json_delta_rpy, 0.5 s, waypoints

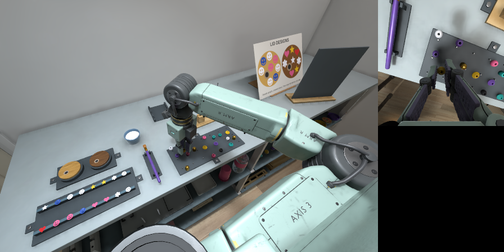R 543 -178 64, 1 0 -100, 35 -94 0, 14. Base. Head -28 45. Camera 228 -38 525, 63 -33 -71, -46 -89 0

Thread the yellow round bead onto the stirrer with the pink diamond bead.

{"arm": {"position": {"x": 63.9, "y": -38.6, "z": 85.2}, "rotation": {"roll": -0.1, "pitch": 0.4, "yaw": -8.5}, "grip": 0.08}, "base": {"forward": -0.1, "left": -0.2, "turn_left": 0.0}}
